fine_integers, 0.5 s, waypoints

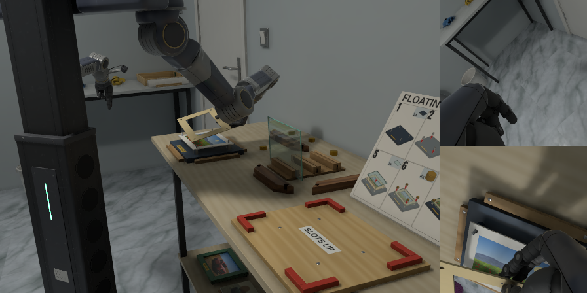R 527 -146 109, -35 91 -21, 18 -16 -97, 0, tips 15 38 124, 26 48 125, 6 51 125, -10 43 56, -22 42 51. L 664 467 113, 0 0 -100, -83 -56 0, 25, tips 15 -19 125, 15 -75 126, 6 -43 74, -10 -40 66, -22 -39 60. Base. Camera -875 -806 463, 87 41 -28, 41 -91 -5
52697,-14623,10927,-17371,-4231,1823,0,1512,3805,12357,2620,4772,12457,614,5057,12521,-996,4309,5584,-2182,4172,5089,66409,46729,11260,-27745,14700,52,2457,1486,-1941,12454,1533,-7460,12568,631,-4336,7387,-956,-3992,6589,-2161,-3860,5991,0,0,0

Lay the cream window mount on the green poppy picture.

52721,-14694,10028,-17724,-3851,2349,0,1778,6738,10950,1946,3557,11905,474,3616,11649,-1009,4336,5571,-2128,4132,5128,66408,46721,11278,-27750,14703,54,2449,1466,-1966,12454,1531,-7451,12566,630,-4317,7358,-959,-3984,6587,-2146,-3858,5995,0,3,0
